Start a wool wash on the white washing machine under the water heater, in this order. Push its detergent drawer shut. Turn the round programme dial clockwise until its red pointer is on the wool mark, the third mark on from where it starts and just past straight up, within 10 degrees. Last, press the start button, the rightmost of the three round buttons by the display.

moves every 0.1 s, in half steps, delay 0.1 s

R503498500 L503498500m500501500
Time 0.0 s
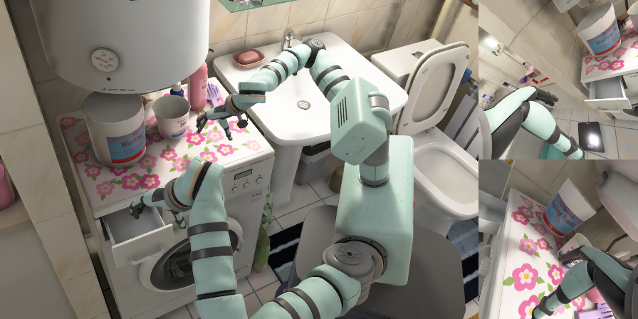C547 R500724486500600500404500528080t513490603i518589604m503590605e572680536 L474690382500600500596500472081t513510603i518411604m503410605e517678311

L502508501502502501500t500495501i500505501m500505500
L502522501503506502500
L500546503509512505500i500505501m500505500
L498570506514516508500t500495500i500504500m500505500
L496584505516522512500t500491501i500505501m500502500
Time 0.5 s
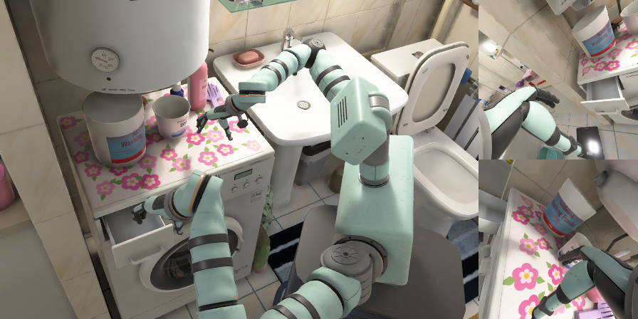C547 R500724486500600500404500528080t513490603i518589604m503590605e573680536 L474699383498600505594504466076t513505604i518417605m503416605e518682308

L498590506516526515500t500498500i500501500m500502500
L498588506518526519500t500494501i500504500m500503500
R502496501 L498582506520524520500t500502499i500500499m500501500
L497578508521524521500t500502500
L497574508521524521500e529568479
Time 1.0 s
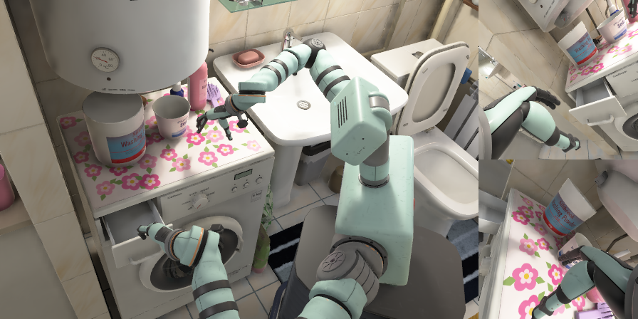C547 R500724486500600500404500528080t513490603i518589604m503590605e573680536 L472723386485596523581525448066t513499605i518421605m503420605e528695297

L497568508523522520500
L497566508524520521500
L498564509524518521500
L498562509526516522500
L497562510525516524500
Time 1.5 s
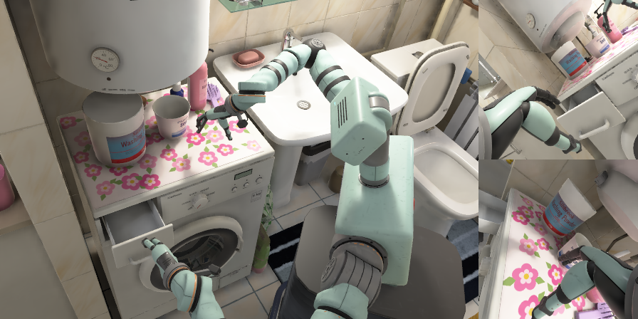C547 R500724486500600500404500528080t513490603i518589604m503590605e572680536 L470742389473584547562552442070t513502605i518420605m503419605e536714293

L493562512525516524500
L491564515525514524500
L490564520525512527500
L488562526522512527500
L484560533519510527500
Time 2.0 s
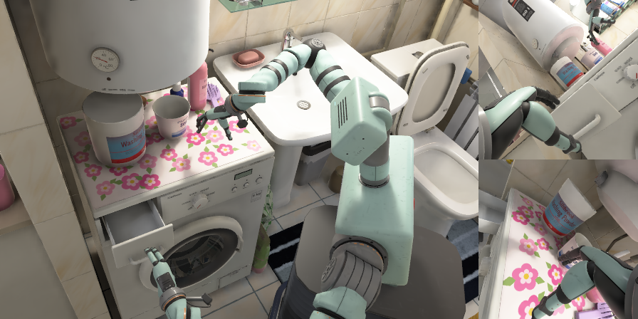C547 R500724486500600500404500528080t513490603i518589604m503590605e572680536 L467760394463563568539577450070t513502605i518420605m503419605e536727297

L482548539515506524500
L480528543509504515500
L479510544505502506500
L477500546
L475496552
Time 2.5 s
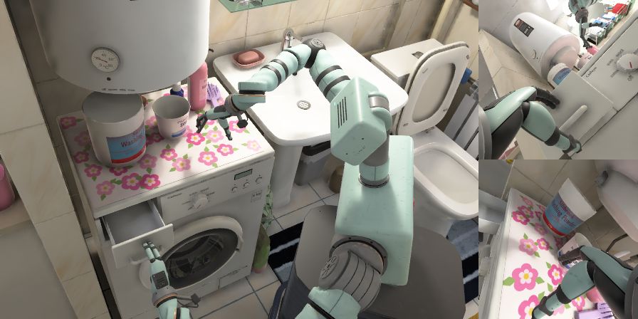C547 R500724486500600500404500528080t513490603i518589604m503590605e573680536 L461769405459549576524587457070t513502605i518420605m503419605e529740311

L470496558
L469496560i500499500
L469496560
L475496549
L482494537
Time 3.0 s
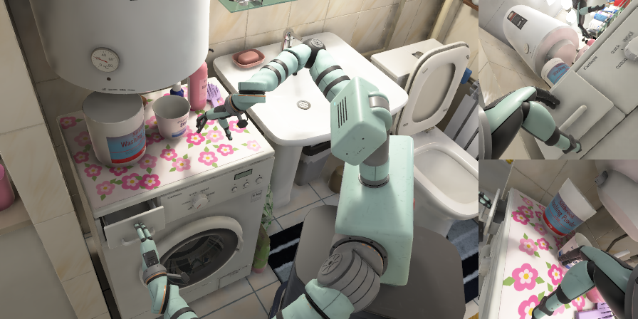C547 R500724486500600500404500528080t513490603i518589604m503590605e572680536 L452769421459549576524587457069t513502605i518420605m503420605e521743325

L486494527
L489496521i500498500
L495496514
hold
Li500497500
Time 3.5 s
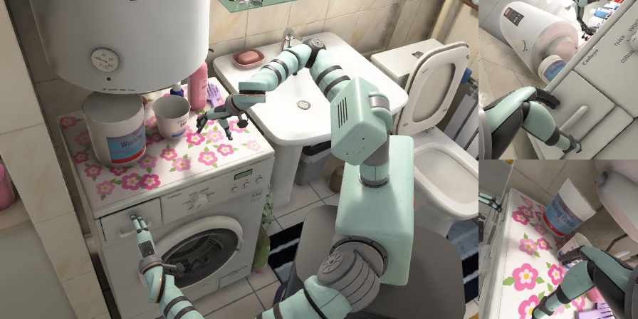C547 R500724486500600500404500528080t513490603i518589604m503590605e573680536 L449769426458549576524587457069t513502605i518421605m504420605e518743332

Li500496500
R502498501 Lt500501500i500497500m500500501
L507498498i500498500m500501500
L519500489501498498500t500494501i500503500m500503500
L542500485510498497500t500484501i500510501m500506500
L571500486520496497500t501474499i500517500m500509499
L590502501529496495500t500505499i500497499m500499500
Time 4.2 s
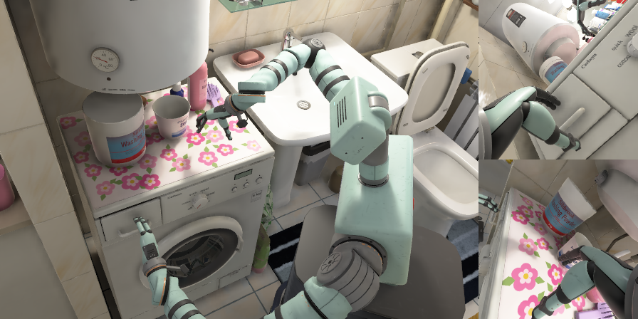C547 R500724486500600500404500528080t513490603i518589604m503590605e573680536 L453769425458548577525588460060t513497606i518424606m504423605e522746328

L597504519535494494500t500512499
L596504533538494494500
R502498501 L590504544538494494500
L585504553538494494500m500499500
L582504561538494494500e558544570
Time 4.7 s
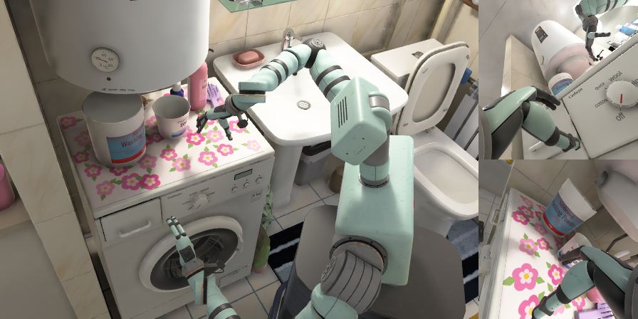C547 R500724486500600500404500528080t513490603i518589604m503590605e572680536 L478770431456525586532594490065t513499605i518422605m503422605e544765332

L572504560534494496500
L558502560526496495500
L541500549518498496500
L524498534512498497500
L513498520
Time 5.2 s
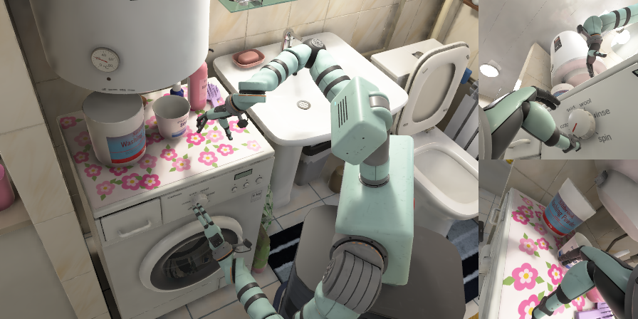C547 R500724486500600500404500528080t513490603i518589604m503590605e572680536 L495771447452503588537591517066t513500605i518422605m503422605e556773350

L505496506503500500500
hold
L501498498
hold
L501496498
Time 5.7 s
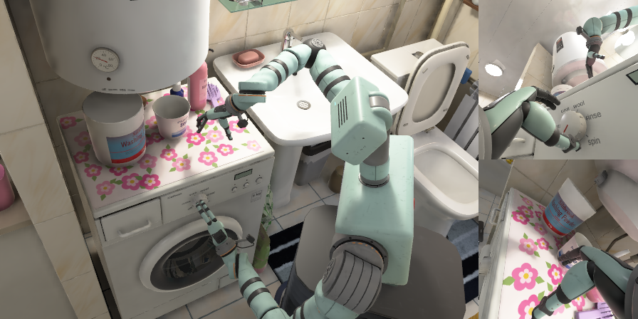C547 R500724486500600500404500528080t513490603i518589604m503590605e572680536 L496771449452500588537590521066t513500605i518422605m503422605e557774353

hold
L499496502t500499500i500502500m500502500
L491496515t500498500m500501500
L482496527t500490501i500507501m500504500
L486498525499500502500t500497500i500503500m500504500
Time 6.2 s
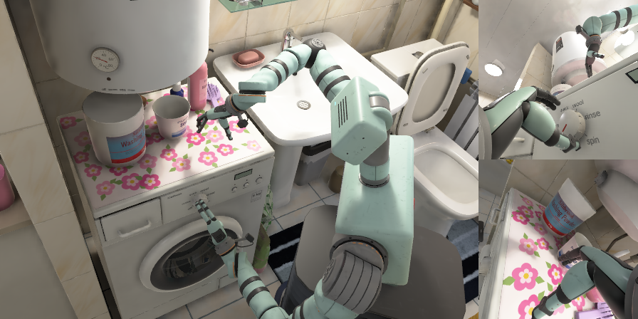C547 R500724486500600500404500528080t513490603i518589604m503590605e572680536 L495771451452500588537591521064t513499605i518423605m503423605e556773355

L491496518i500502500
L497496508i500499500m500501500
Lt500491500i500507500m500504500
Lt500500499i500501500m500501500
Lt500496500i500505500m500506500
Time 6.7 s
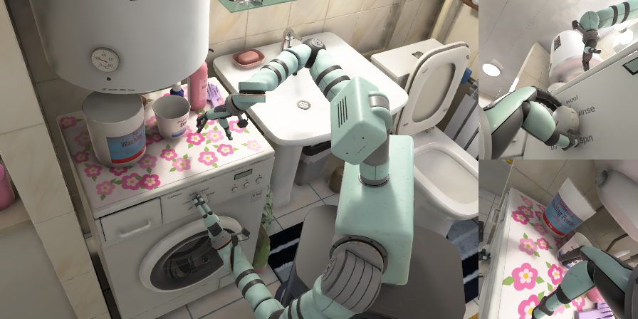C547 R500724486500600500404500528080t513490603i518589604m503590605e572680536 L493771455452500588537591520054t513494605i518428606m504427605e553773360

Lt500493500i500504500m500510500
Lt500490500i500509500m500507500
Lt500497500i500505500m500506500
Lt500499499i500502499m500502499
Lt501486497i500509498m500506498
Lt502474494i500516496m500509497
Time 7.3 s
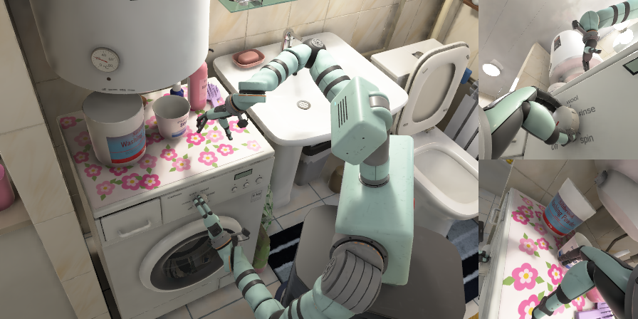C547 R500724486500600500404500528080t513490603i518589604m503590605e572680536 L493771455452500588537591520042t513489605i518435605m503434606e553773359

Lt502469491i499519495m500512496
L501498498494500511500m500511497
L500498497484500531500t501473493i499518496m501512497
L500496497473500552500t500478495i500515497m501511498
L498496499462500569500t500476494i500516497
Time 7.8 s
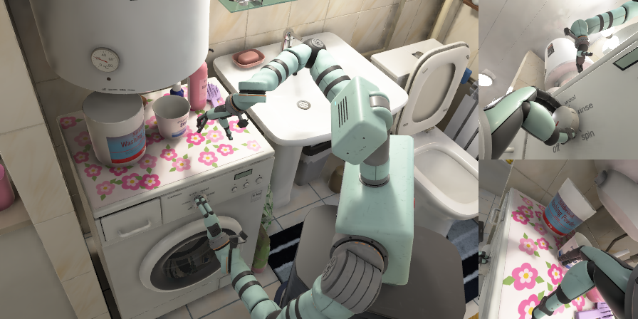C547 R500724486500600500404500528080t513490603i518589604m503590605e572680536 L493771455452500588522597512038t514486604i518436605m503435605e551772359

L500496500456500580500
L500496500455500581500t500477494i499514497m500510497
L498496499455500581500t500479496i499513498m500509498
L498494499454500583500t500481496i499511498m500508498
L500494500454502583500
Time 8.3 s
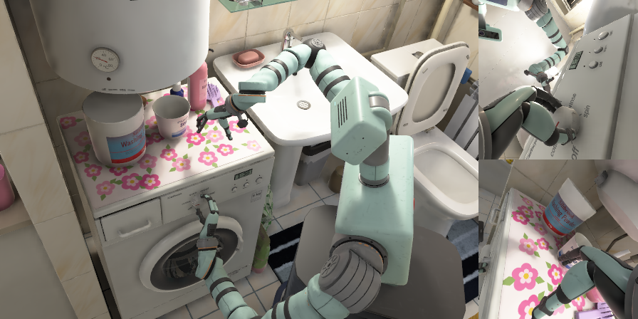C547 R500724486500600500404500528080t513490603i518589604m503590605e572680536 L493771455451500587451582472038t514487604i518437605m503436605e536765351

L500494500454502583500t499482497i499510498m501507498
L500494500455500581500
L501494498455500581500t498480496i500511498
L500494500454502583500t499478495
L500494500454502583500t499476495i499512498m500507498
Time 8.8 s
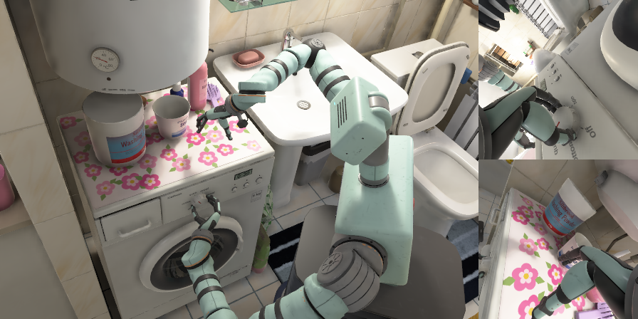C547 R500724486500600500404500528080t513490603i518589604m503590605e573680536 L493771455451500587413508451039t514488605i518437605m504437605e522752341

L502492501455502581500m500508498
L503492502455502581500t499476495i499513497
L503492502462500569500
L503492502473500548500t498478495
L502492501484502528500t499490498i499506499m500504499
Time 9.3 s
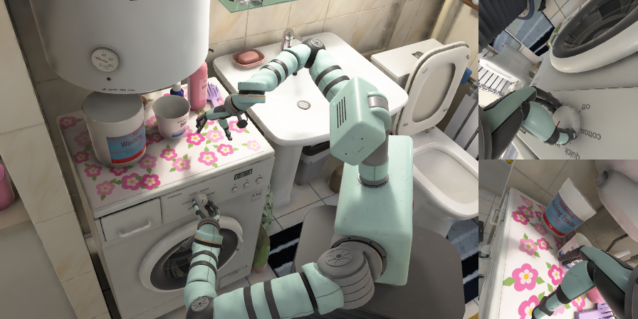C547 R500724486500600500404500528080t513490603i518589604m503590605e573680536 L492771455451499587435433463038t515487605i518436605m503436605e503723343

Lt500501500i499500500m500501500
Lt500502500i499500500m500499500
Lt500503500i500499500m500499500
Lt500503500m500498500
Lt500504500i500498500m500497500
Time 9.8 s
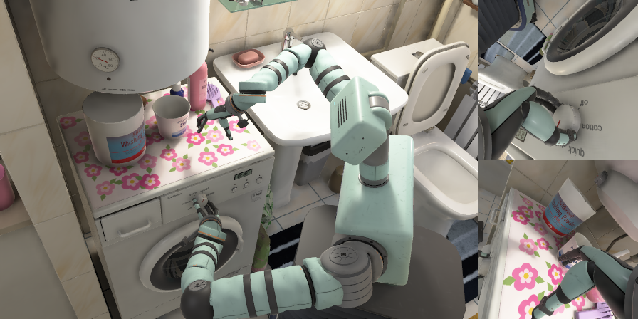C547 R500724486500600500404500528080t513490603i518589604m503590605e573680536 L493771455452499588441427467043t515489604i518433605m503434605e500714347

Lt499503500i500496500m500495500
Lt498501500
Li500498500m500498500
hold
L504498498t499505500i500494500m500494500
L505498494t500507500i500493500m500492500
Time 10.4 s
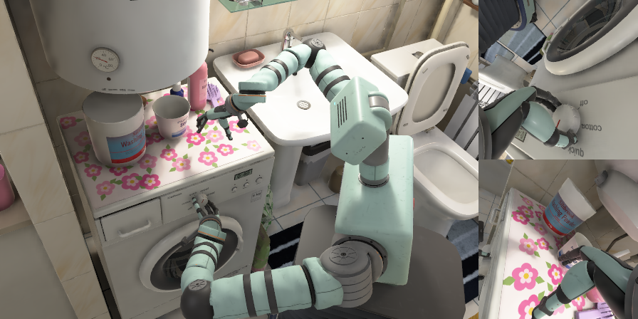C547 R500724486500600500404500528080t513490603i518589604m503590605e573680536 L492771455452500588440427467050t513492604i518429605m503430605e500714347

L505496494
Lt500504500
hold
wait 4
L504494498
hold
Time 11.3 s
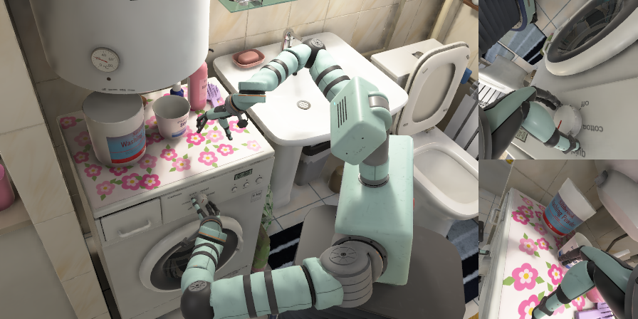C547 R500724486500600500404500528080t513490603i518589604m503590605e573680536 L493771455452500588440427467065t513500605i518423605m503422605e500714347

L501494498
hold
hold
L509496489
L518498476
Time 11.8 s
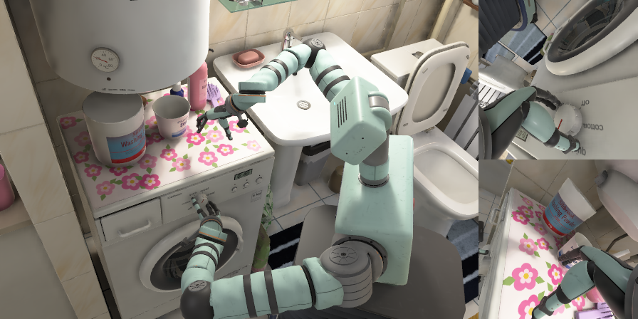C547 R500724486500600500404500528080t513490603i518589604m503590605e573680536 L493770454452500588440427467065t513500605i518423605m503422605e500714347

L538498471501502496500
L556498473502504491500
L574500496502508484500
L584502522504512478500
L586504539505516474500
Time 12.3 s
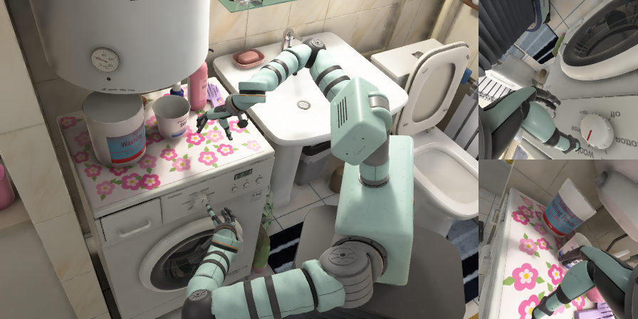C547 R500724486500600500404500528080t513490603i518589604m503590605e573680536 L507771450456503590433433469065t513500605i518423605m503422605e501714342

L583504546506516472500
L581502549506516472500
L579502551506516472500
L578504553505516474500
L572502550504514475500
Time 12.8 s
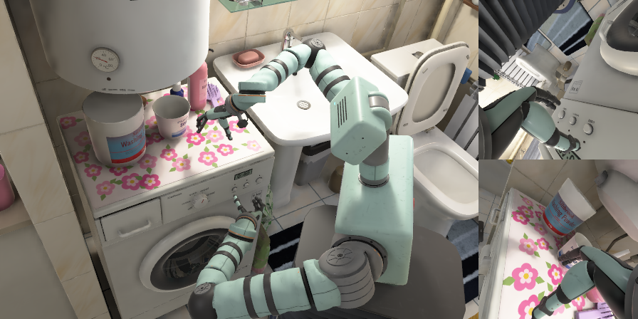C547 R500724486500600500404500528080t513490603i518589604m503590605e573680536 L530773464471508595414455477065t513500605i518423605m503422605e504727352

L561500545503512480500
L549500535504508485500
L536498525503506490500
L522498517502504494500
L511498509
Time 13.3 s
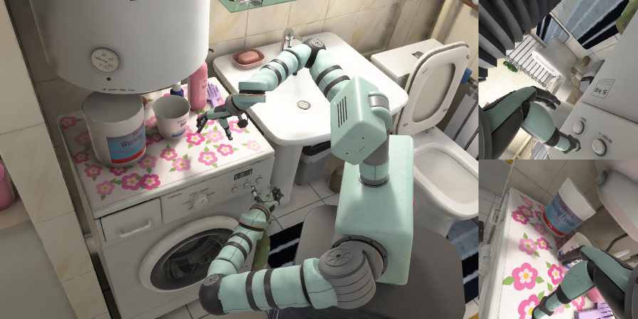C547 R500724486500600500404500528080t513490603i518589604m503590605e573680536 L544774475481509598406470484065t513500605i518423605m503422605e509737363

hold
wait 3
Li500499500
Lt514494501i500492498m500497500
Lt538471496i501479493m500488500
Lt547449481i503471487m500465493
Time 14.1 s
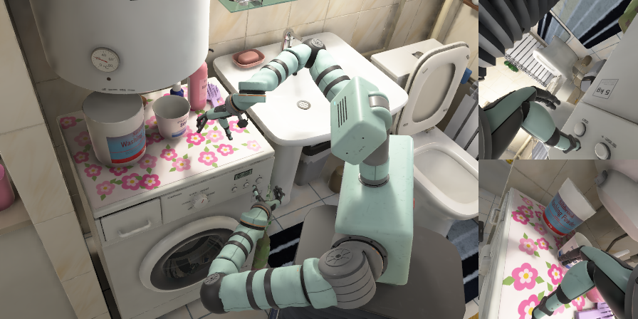C547 R500724486500600500404500528080t513490603i518589604m503590605e573680536 L545774476481508598406470484066t516499605i518420605m503421605e509738364

Lt531434466i504470482m500458484
Lt500438462i503480486m500466481
hold
Lt486483490i501494494m501496496
Lt495498500i497505505m500506505
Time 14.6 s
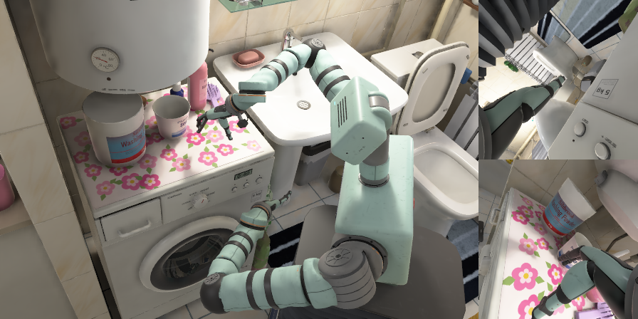C547 R500724486500600500404500528080t513490603i518589604m503590605e573680536 L545774476481508598406470484028t557420566i522384586m503374588e509738364

Lt495509507i492530520m500539518
Lt490521510i492558523m500576503
Lt481532507i496567513m501576474
Lt472538496i499545502m502548461
Lt478528494
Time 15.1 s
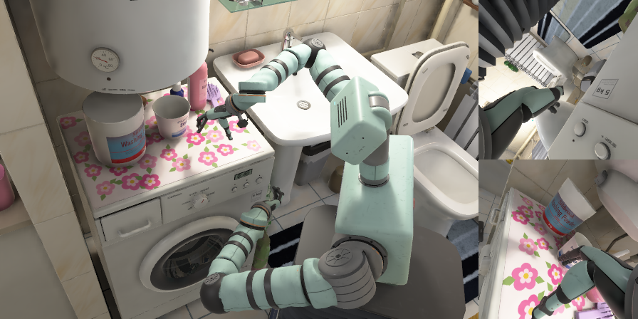C547 R500724486500600500404500528080t513490603i518589604m503590605e573680536 L545774476481508598406470484000t540434574i514434608m504447593e509738364

Li500505499
Lt495505499i500504499m500501494
L500496500t499502499
L493496512t499501499i501503499m500500497
L486498525
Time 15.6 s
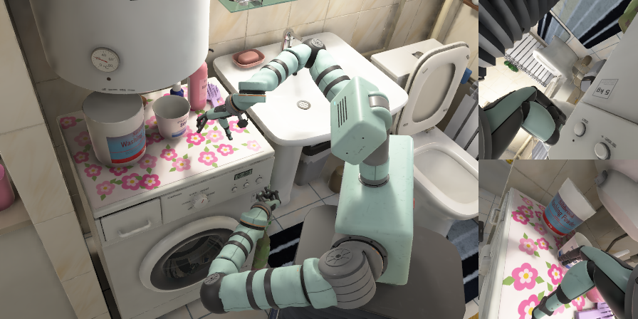C547 R500724486500600500404500528080t513490603i518589604m503590605e573680536 L545774476481508598406470484000t519462569i514458605m505463563e509738364

L486498527i500501500
L487496523
L489496517
L493496512
hold
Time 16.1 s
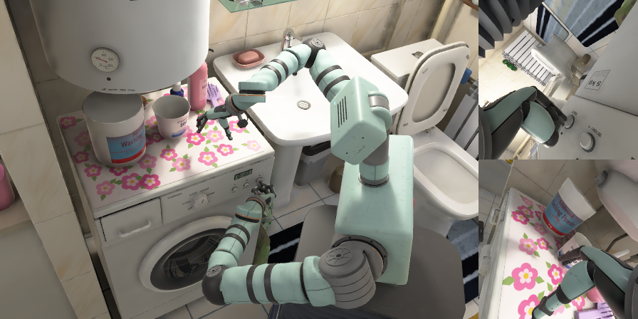C547 R500724486500600500404500528080t513490603i518589604m503590605e573680536 L541774482481508598406470484000t518463568i514460605m505463562e510738370

hold
hold
Li500499500
L502496497
L506496489
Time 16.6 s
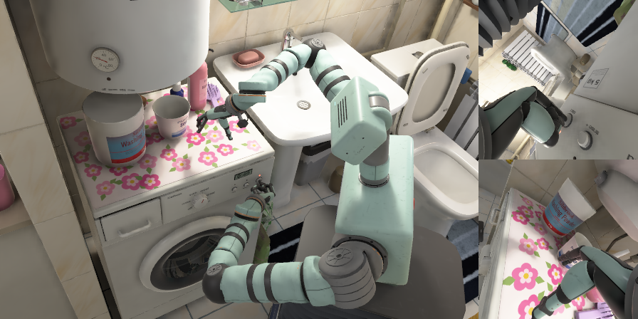C547 R500724486500600500404500528080t513490603i518589604m503590605e573680536 L541774483481508598406470484000t518463568i515460604m505463562e510737370

L510496477i500498501
L516496459
L521494443i500498501
L520490432i499500500
L514490430i500501500
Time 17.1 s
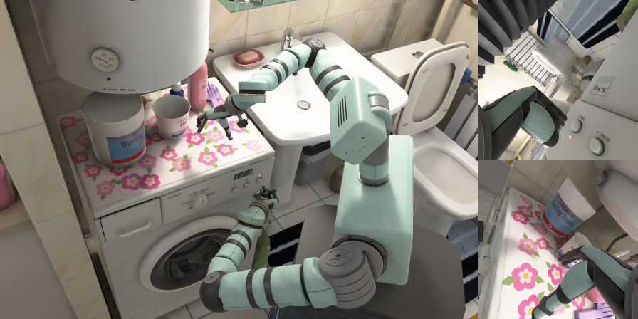C547 R500724486500600500404500528080t513490603i518589604m503590605e573680536 L544773475481509598406470484000t518463568i515459605m505463562e509737363

L508490438
L502490451
L503492467
L501494478
hold
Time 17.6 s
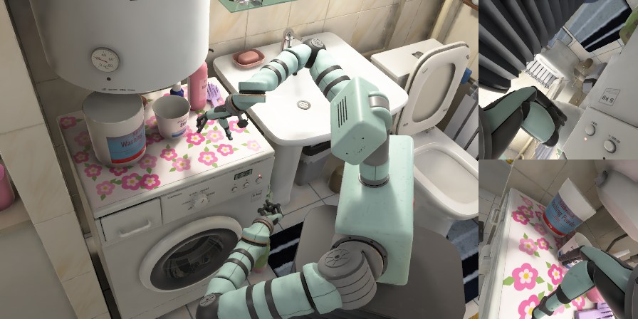C547 R500724486500600500404500528080t513490603i518589604m503590605e573680536 L546772460481509598406470484000t518463568i515460605m505463562e508735350

hold
hold
hold
hold
hold
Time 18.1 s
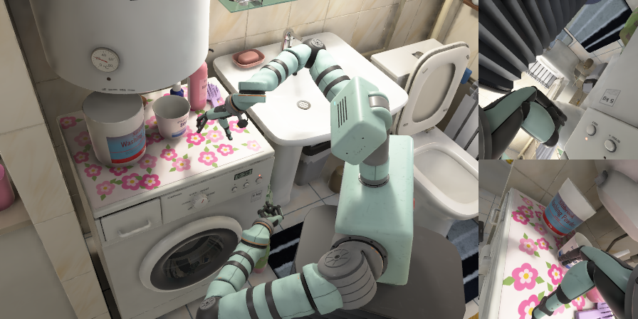C547 R500724486500600500404500528080t513490603i518589604m503590605e573680536 L545772459481508598406470484000t518463568i515460605m505463562e508735348

hold
hold
hold
hold
hold
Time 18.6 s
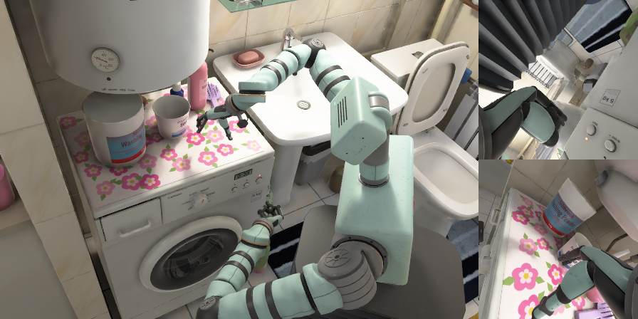C547 R500724486500600500404500528080t513490603i518589604m503590605e573680536 L545772459481508598406470484000t518463568i515460605m505463562e508735348

hold
hold
hold
hold
hold
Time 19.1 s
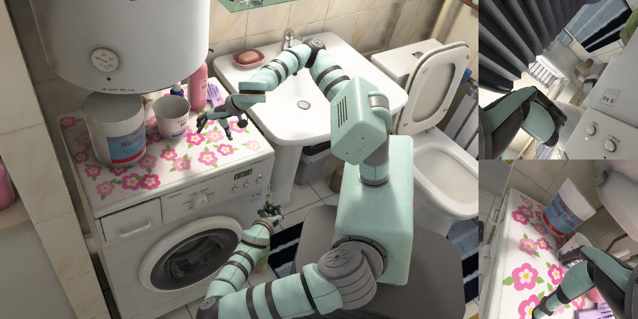C547 R500724486500600500404500528080t513490603i518589604m503590605e573680536 L545772459481508598406470484000t518463568i515460605m505463562e508735348

hold
hold
hold
hold
hold
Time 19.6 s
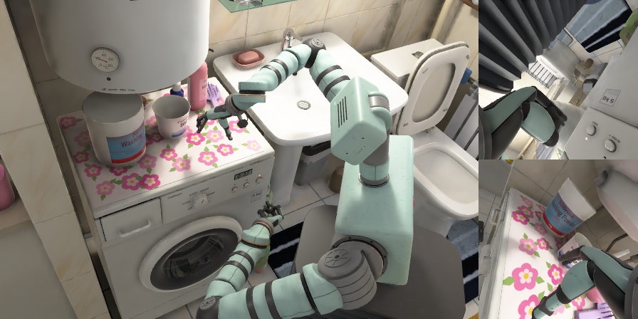C547 R500724486500600500404500528080t513490603i518589604m503590605e573680536 L545772459481508598406470484000t518463568i515460605m505463562e508735348

hold
hold
hold
hold
hold
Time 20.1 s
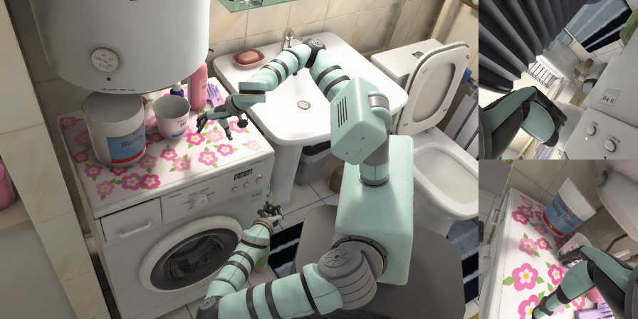C547 R500724486500600500404500528080t513490603i518589604m503590605e573680536 L545772459481508598406470484000t518463568i515460605m505463562e508735348

hold
hold
hold
hold
hold
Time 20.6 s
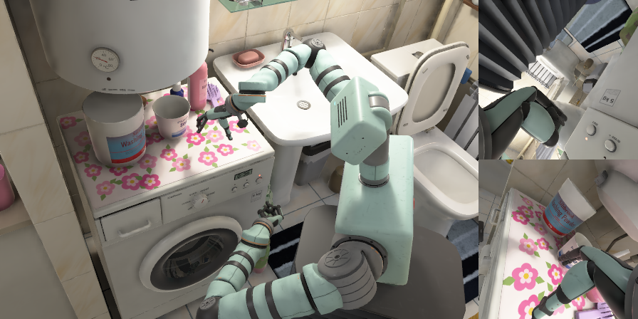C547 R500724486500600500404500528080t513490603i518589604m503590605e573680536 L545772459481508598406470484000t518463568i515460605m505463562e508735348

hold
hold
hold
hold
hold
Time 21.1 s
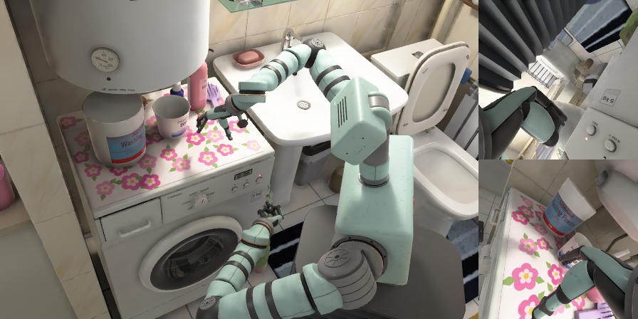C547 R500724486500600500404500528080t513490603i518589604m503590605e573680536 L545772459481508598406470484000t518463568i515460605m505463562e508735348

hold
hold
hold
hold
hold
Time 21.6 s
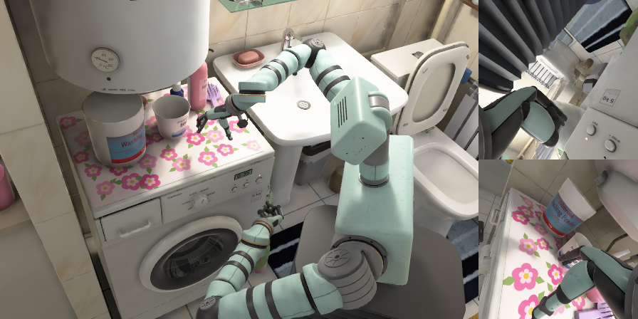C547 R500724486500600500404500528080t513490603i518589604m503590605e573680536 L545772459481508598406470484000t518463568i515460605m505463562e508735348

hold
hold
hold
hold
hold
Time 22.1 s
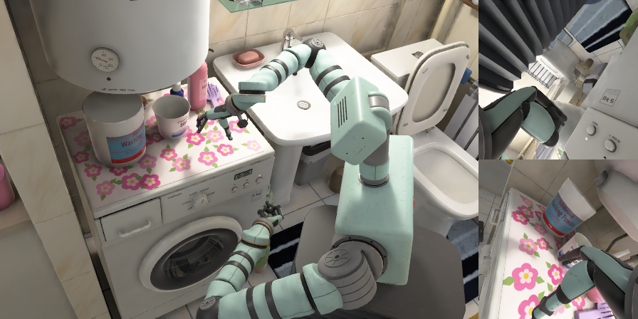C547 R500724486500600500404500528080t513490603i518589604m503590605e573680536 L545772459481508598406470484000t518463568i515460605m505463562e508735348

hold
hold
hold
hold
hold
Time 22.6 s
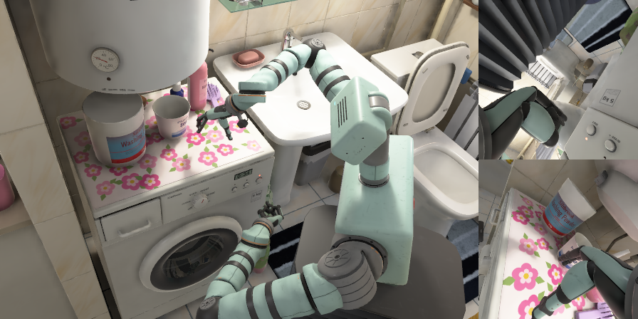C547 R500724486500600500404500528080t513490603i518589604m503590605e573680536 L545772459481508598406470484000t518463568i515460605m505463562e508735348

hold
hold
hold
hold
hold
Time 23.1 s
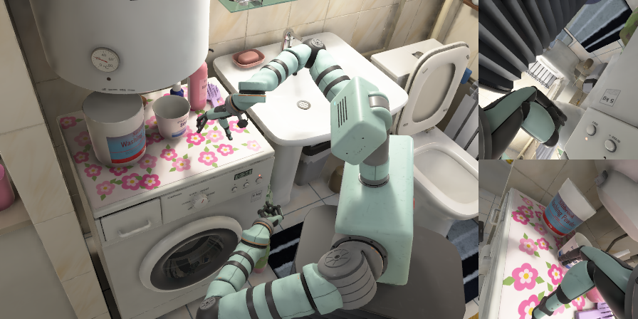C547 R500724486500600500404500528080t513490603i518589604m503590605e573680536 L545772459481508598406470484000t518463568i515460605m505463562e508735348

hold
hold
hold
hold
hold
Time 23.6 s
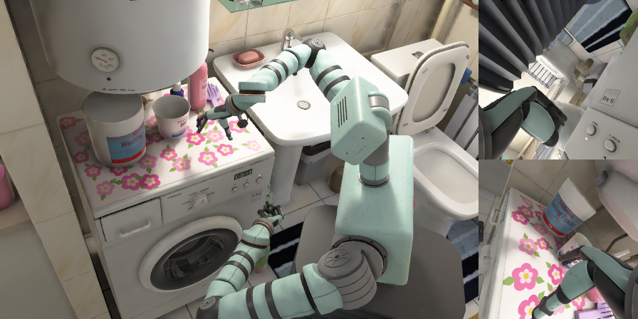C547 R500724486500600500404500528080t513490603i518589604m503590605e573680536 L545772459481508598406470484000t518463568i515460605m505463562e508735348

hold
hold
hold
hold
hold
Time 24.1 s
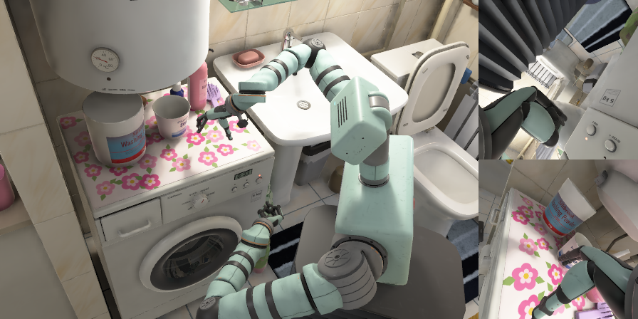C547 R500724486500600500404500528080t513490603i518589604m503590605e573680536 L545772459481508598406470484000t518463568i515460605m505463562e508735348

done
